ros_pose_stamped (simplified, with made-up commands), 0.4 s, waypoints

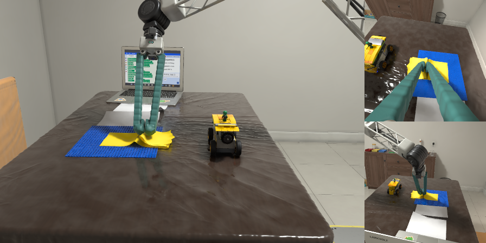R 1032 -28 44, 2 58 -81, 100 -1 2, 1. Camera 884 867 368, 3 -95 -32, -100 -4 1
pose: {position: {x: 1.0323, y: -0.0279, z: 0.0444}, orientation: {x: -0.674, y: -0.672, z: -0.225, w: 0.209}}
gripper: {position: 0.0009}

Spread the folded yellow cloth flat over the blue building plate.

pose: {position: {x: 1.0060, y: -0.0284, z: 0.0285}, orientation: {x: -0.674, y: -0.675, z: -0.213, w: 0.212}}
gripper: {position: 0.0411}
